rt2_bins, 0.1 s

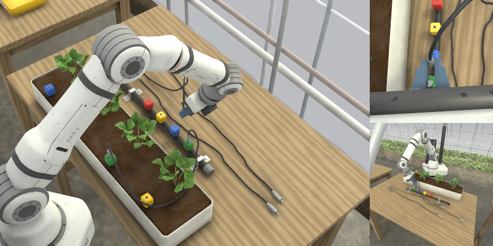R 512 -281 136, 9 52 -85, 86 -48 -20, 10. Base. Camera -438 -504 1252, 62 15 -77, 24 -97 1

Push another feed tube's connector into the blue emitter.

0 128 133 120 127 115 127 254 128 128 128
